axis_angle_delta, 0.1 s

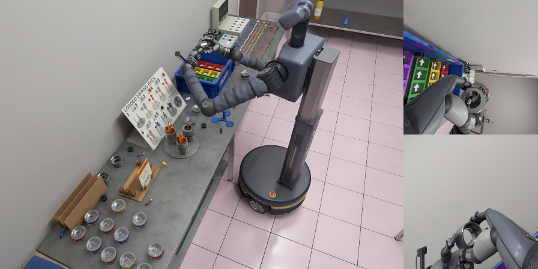R 607 48 324, 45 89 10, 77 -44 45, 56, tips 15 11 124, 24 81 125, 6 82 125, -10 43 56, -22 42 51. L 612 60 322, -17 -93 34, -76 34 55, 56, tips 14 -11 125, 24 -82 126, 7 -83 125, -10 -40 60, -21 -40 54. Base. Camera -387 1343 1305, 42 -53 -74, -80 -59 -4

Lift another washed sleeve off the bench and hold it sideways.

right position: -0.1 0.0 0.1; rotation: 0.62 -0.71 0.34 0.1; gripper: 4.3; thumb: 0.1 0.0 0.0; index: 0.0 0.0 0.1; middle: 0.0 -0.1 0.0; ring: 0.0 0.0 0.0; little: 0.1 0.0 0.1
left position: 0.0 0.0 0.0; gripper: 4.2; thumb: 0.3 -3.3 -0.7; index: -0.2 1.7 -0.2; middle: 0.0 1.5 -0.3; ring: 0.0 -0.1 -0.3; little: 0.0 -0.1 -0.2
base: 0.0 0.0 0.0
